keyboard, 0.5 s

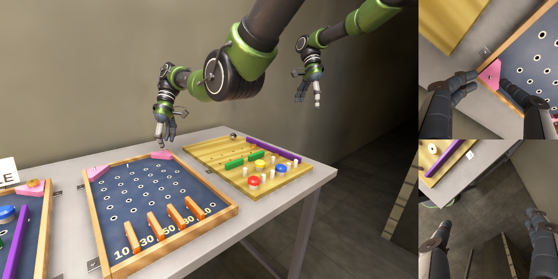R 420 151 838, 0 100 0, -5 0 100, 126, tips 0 -75 146, 12 74 147, -12 74 147. L -162 268 678, -6 99 9, -26 7 -96, 37, tips 0 28 145, 12 -26 146, -12 -27 146. Base. Camera 336, 0 36 93, 100 0 0

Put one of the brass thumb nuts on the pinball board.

L> d88 r1 s1 k3 e26 x3 thumb 0 -1 1 index 0 1 0 middle 0 1 0
